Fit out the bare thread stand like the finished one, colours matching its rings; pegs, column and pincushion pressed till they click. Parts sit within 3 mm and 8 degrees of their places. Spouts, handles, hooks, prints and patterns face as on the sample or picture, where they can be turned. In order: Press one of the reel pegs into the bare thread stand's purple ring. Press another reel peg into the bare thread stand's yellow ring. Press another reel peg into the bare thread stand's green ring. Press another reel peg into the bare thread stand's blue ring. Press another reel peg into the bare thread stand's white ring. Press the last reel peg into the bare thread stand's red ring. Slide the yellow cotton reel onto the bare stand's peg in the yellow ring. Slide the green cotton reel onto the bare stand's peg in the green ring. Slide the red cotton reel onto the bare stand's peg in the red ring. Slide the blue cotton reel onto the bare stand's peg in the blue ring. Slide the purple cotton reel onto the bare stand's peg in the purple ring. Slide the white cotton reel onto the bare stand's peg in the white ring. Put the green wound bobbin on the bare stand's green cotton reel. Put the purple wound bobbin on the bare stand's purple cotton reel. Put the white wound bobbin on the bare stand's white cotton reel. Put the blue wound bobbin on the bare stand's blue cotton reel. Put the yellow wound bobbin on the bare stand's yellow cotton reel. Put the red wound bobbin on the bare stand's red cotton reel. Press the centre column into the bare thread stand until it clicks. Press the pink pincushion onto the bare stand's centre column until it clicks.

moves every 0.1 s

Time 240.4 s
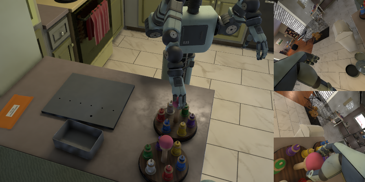C541 R545688452499600503516503401049t513508605i521569605m505568605r492536547e543611540 L628656498500600501462499593081t513510603i518411604m503411605r489410602e655600577

Rt500494499i500507500m500507500r500499502
Rt500491499i499509500m500510500r500498505
Rt500494500m500507500r500498505
Rt500498500i499502500m500503500r500498505
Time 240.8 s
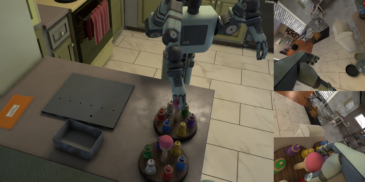C541 R545688452499600503516503401065t513500604i520578605m505577605r492534551e543611540 L628656498500600501462499593081t513510603i518411604m503411605r489410602e655600577

Rt500501500i499499500m500499500r500499504
R500497501t500499500i499500500m500501500
R500488501i500501500r500500502
R500478502
